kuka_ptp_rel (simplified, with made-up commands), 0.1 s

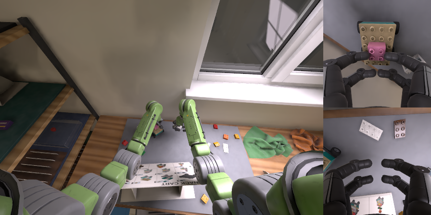R joints -5 -8 53 53 139 119 -117, 507 -163 110, 1 0 -100, -16 -99 0, 16, tips 18 -16 131, 18 16 131, -18 16 131, -18 -16 131. L joints -22 17 17 62 27 -106 0, 565 30 86, 17 6 -98, -55 83 -4, 25, tips 19 19 129, 18 -22 130, -18 -9 126, -18 9 126. Torso joints 816. Base. Camera 106 -5 876, 61 -3 -79, -5 -100 0

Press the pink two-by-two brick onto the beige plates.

R: PTP_REL {A1 0.01, A2 0.08, A3 -0.04, A4 -0.06, A5 0.01, A6 -0.01, A7 0.00}
L: PTP_REL {A1 -0.01, A2 -0.04, A3 0.14, A4 0.06, A5 0.12, A6 -0.25, A7 0.10}
L: GRIP(10.6)
